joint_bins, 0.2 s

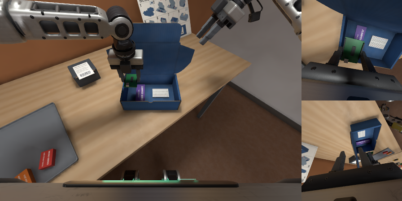R joints 81 35 -58 63 98 -97 -61, 561 -194 254, 0 50 -87, -100 0 0, 40. L joints 96 27 -102 97 90 -79 71, 459 82 139, 8 1 -100, 1 -100 -1, 53. Torso joints 415. Base. Head 0 55. Camera 112 0 477, 57 0 -82, 0 -100 0

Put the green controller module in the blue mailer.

129 128 128 128 128 128 128 92 115 109 119 104 121 142 125 100 127 128 128 128 128 128
